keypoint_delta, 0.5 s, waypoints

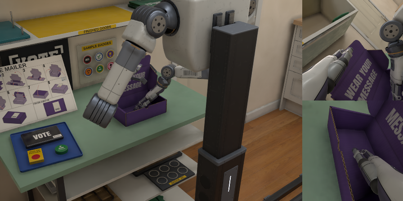R 24 934 1641, 18 97 -15, -98 19 11, 29, tips 56 104 74, 27 143 97, 4 154 101, -17 143 100, -40 123 85. L -100 728 1590, -1 80 60, -20 58 -79, 30, tips 55 -104 74, 27 -143 97, 4 -155 100, -18 -145 97, -40 -123 85. Base. Camera 1766, 0 47 88, 100 0 0

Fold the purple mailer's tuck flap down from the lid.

R500514499504495498534495494t500500500i500500500m501475520r499503494l500500500 L512582486478478531481475517t500500500i500500500m501502500r500499499l500501501 B500500500
